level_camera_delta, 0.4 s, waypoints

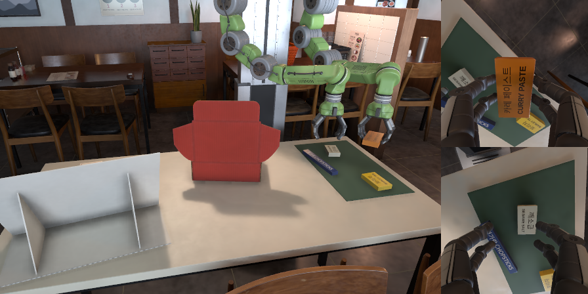R 445 535 1211, -1 100 0, 100 1 -5, 71, tips 19 -43 147, 18 44 146, -18 43 147, -18 -43 147. L 615 525 1159, 0 100 0, 82 0 -58, 55, tips 18 35 146, 18 -36 146, -18 -36 146, -18 36 146. Base. Camera 622, 0 44 90, 100 1 0

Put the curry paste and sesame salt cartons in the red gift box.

R533518504500500499499t500500500i500499500m500500500r500500500 L533481526501462499485t500496499i500505499m500505499r500495499 B500500500
